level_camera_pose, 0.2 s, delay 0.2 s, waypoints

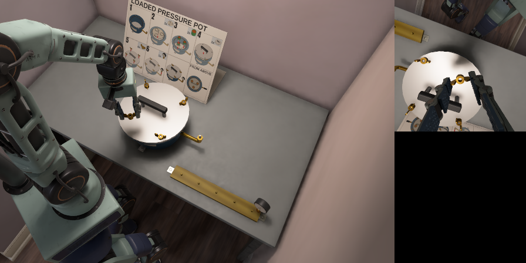R -218 858 533, 1 100 -1, -99 1 -12, 39. Camera 1072, 0 88 48, 100 0 0
R445714383501600499401501488039

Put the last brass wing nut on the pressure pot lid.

R434719392500600500411500454030
